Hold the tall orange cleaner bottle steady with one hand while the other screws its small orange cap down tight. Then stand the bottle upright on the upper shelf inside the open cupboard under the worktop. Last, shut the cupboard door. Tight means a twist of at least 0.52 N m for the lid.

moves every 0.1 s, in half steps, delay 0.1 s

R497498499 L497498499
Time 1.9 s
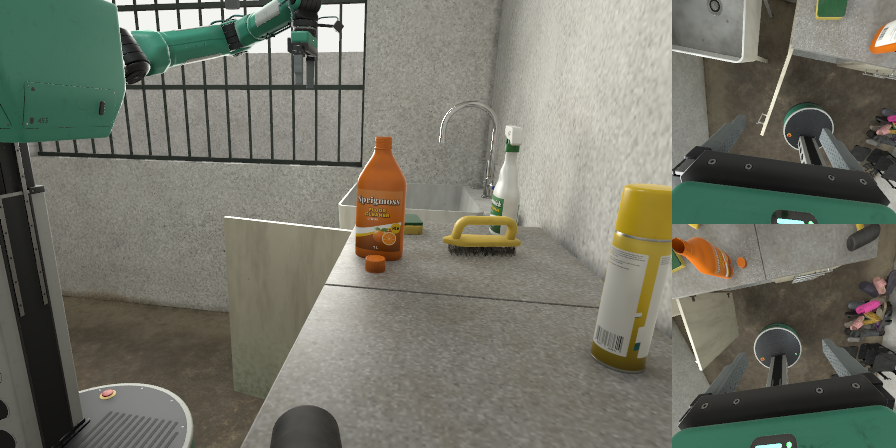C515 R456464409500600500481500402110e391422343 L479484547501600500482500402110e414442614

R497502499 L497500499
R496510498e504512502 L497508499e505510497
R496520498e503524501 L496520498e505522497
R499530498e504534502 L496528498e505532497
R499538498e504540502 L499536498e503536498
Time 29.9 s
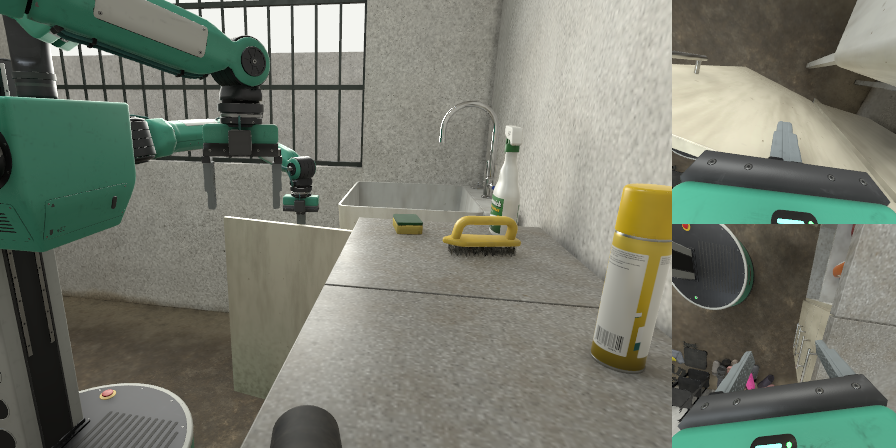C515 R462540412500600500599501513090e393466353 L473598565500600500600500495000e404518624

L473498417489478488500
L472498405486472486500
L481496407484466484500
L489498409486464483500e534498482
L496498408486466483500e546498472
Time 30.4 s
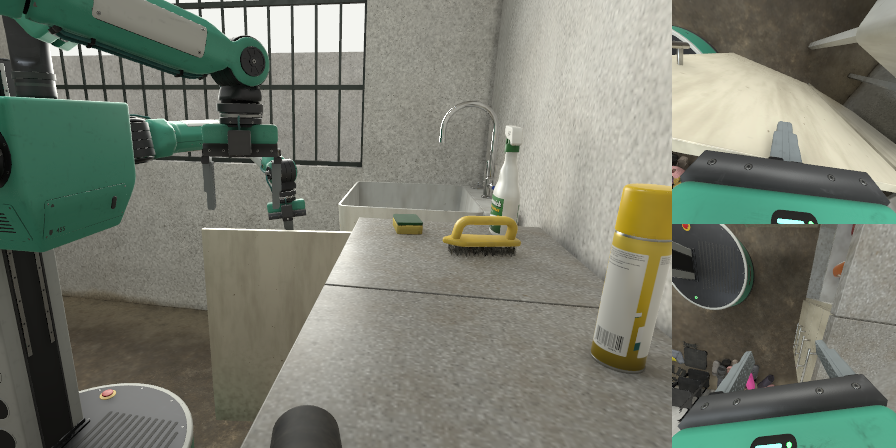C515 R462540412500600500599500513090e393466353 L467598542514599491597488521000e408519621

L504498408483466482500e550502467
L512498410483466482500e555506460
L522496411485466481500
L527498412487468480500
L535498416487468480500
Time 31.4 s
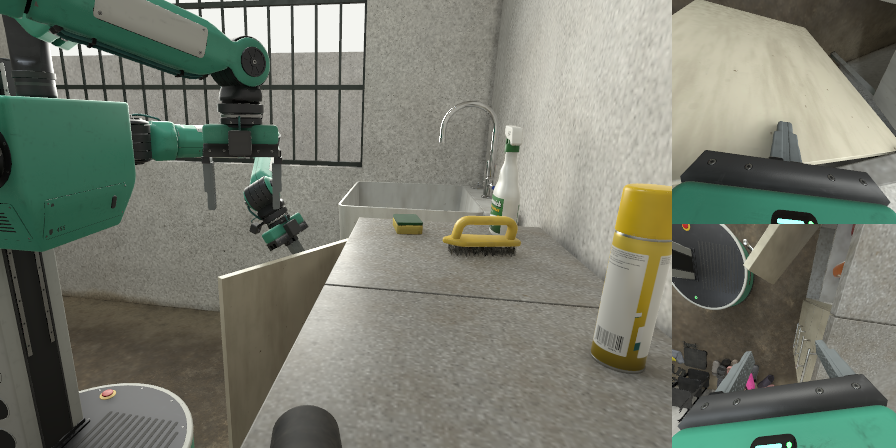C515 R462540412500600500599500513090e393465353 L485598496555582487558473577000e439526593

L541498465491480487500
L544498468493480486500
L545498470493482486500e521516457
L544498473494484487500e520510458
L547498476494482487500
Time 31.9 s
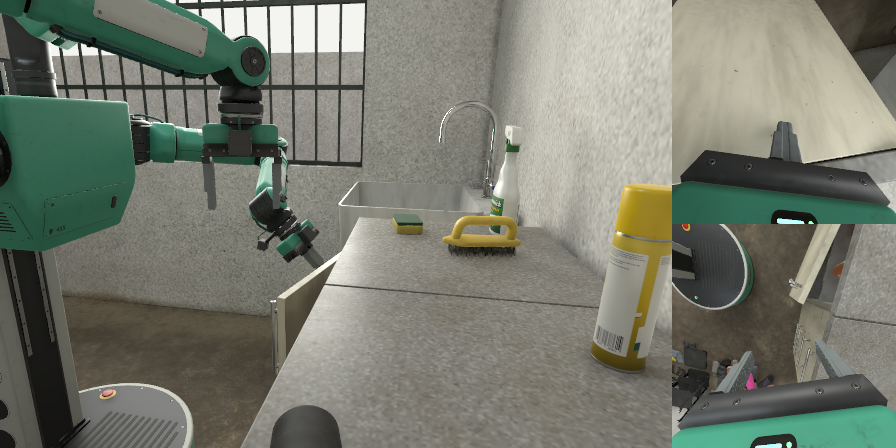C515 R462540412500600500599500513090e393465353 L497598486567574493539473588000e446532580

L546498479494482487500
L535498484495488489500
L525496490496492491500
L520498494497494495500
L520498494497494495500
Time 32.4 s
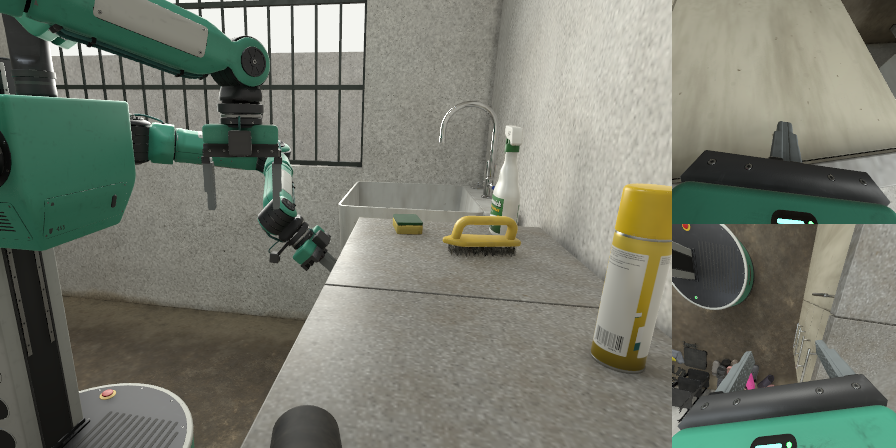C515 R462540412500600500599500513090e393465353 L508598482574567498525475594000e450535571

L521498495498494494500
L520498494498494494500
L520496494497494495500
L520496494497494495500
hold
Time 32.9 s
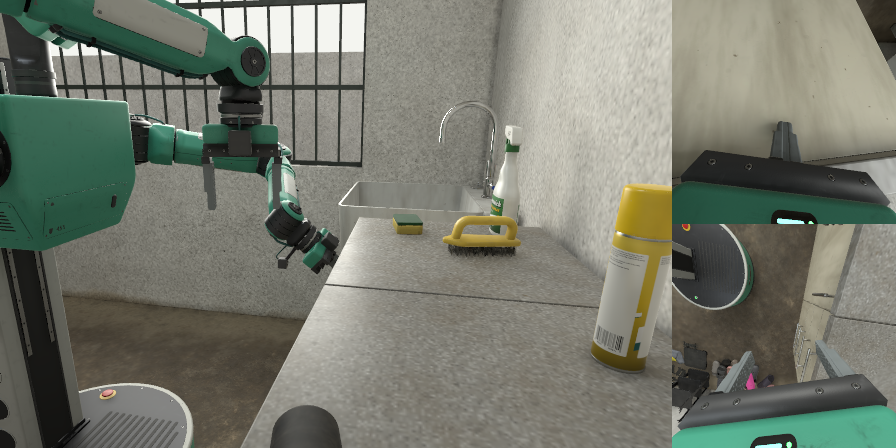C515 R462540412500600500599500513090e393465353 L514598480577564501518476595000e451537567

L509498499
hold
hold
L488494503e501490502
L464486507499500498518e498490511
L435474510e493494522
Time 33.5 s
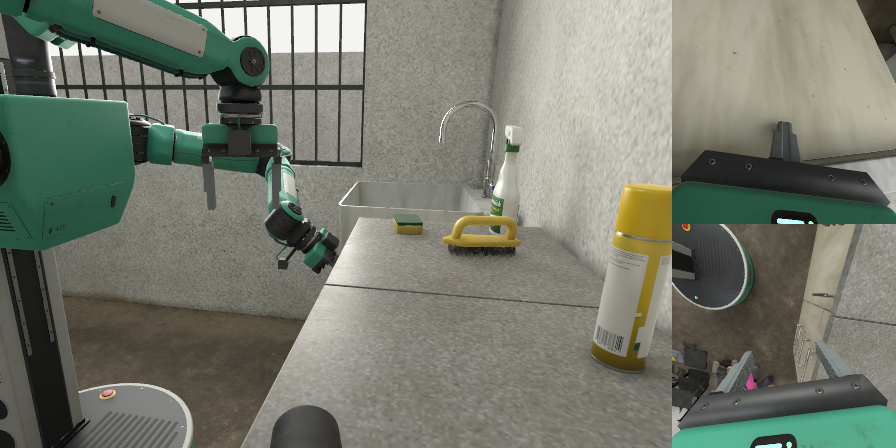C515 R462540412499600500599501513090e393465353 L513597480578563502517476596000e451537566

L417458517502500499540e492488527
L416444515502500499540e493480526
L425438514500500500540e495476521
L443446512501500502532e497474517
L461460510
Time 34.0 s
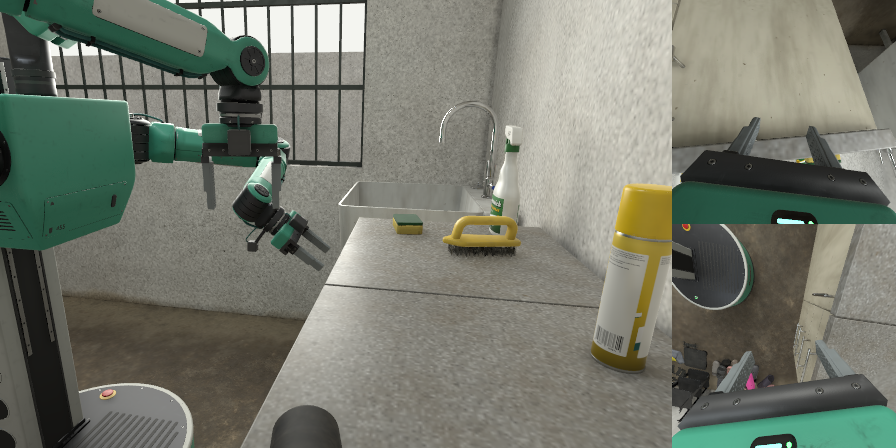C515 R462540412500600500599500513090e393465353 L493585484578562501517476596079e449532574

L478478503
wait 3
L498498501
hold
L497498502
hold
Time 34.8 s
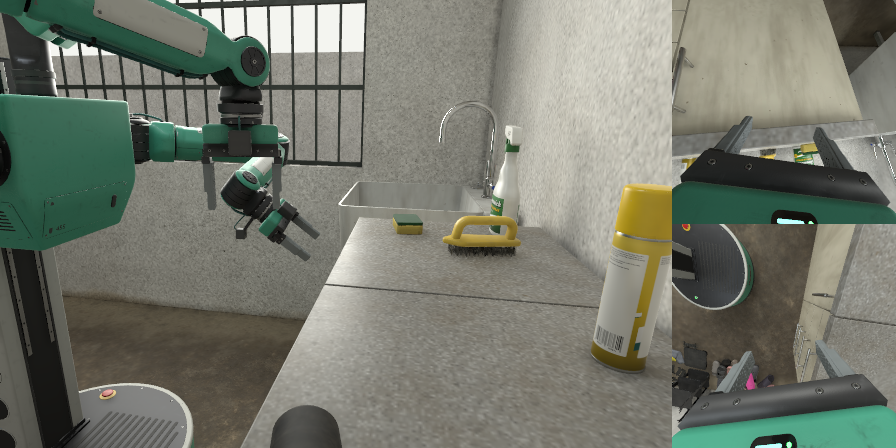C515 R462540412500600500599500513090e393465353 L488580485578563502517476596090e449530575

hold
hold
hold
hold
hold
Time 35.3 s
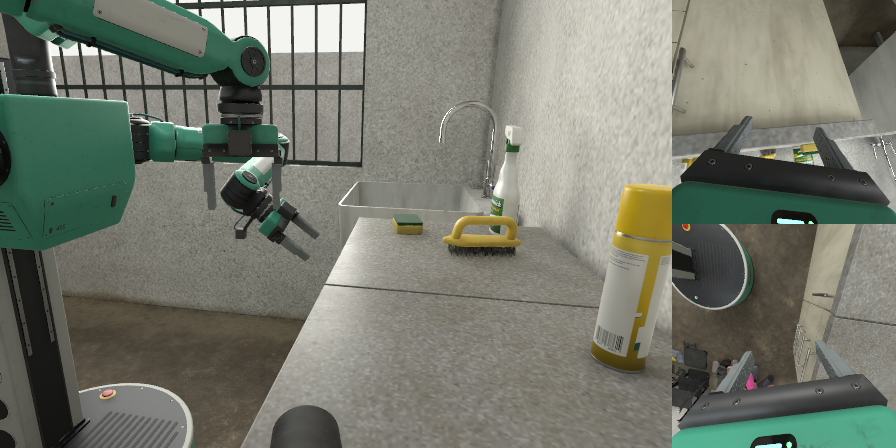C515 R462540412500600500599500513090e393465353 L488580485578563502517476596090e449530575

hold
hold
hold
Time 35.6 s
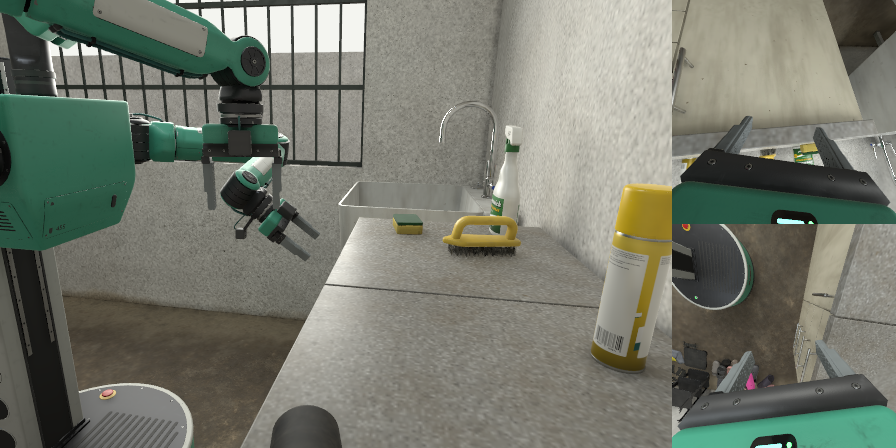C515 R462540412500600500599500513090e393465353 L488580485578563502517476596090e449530575

L498498501
done
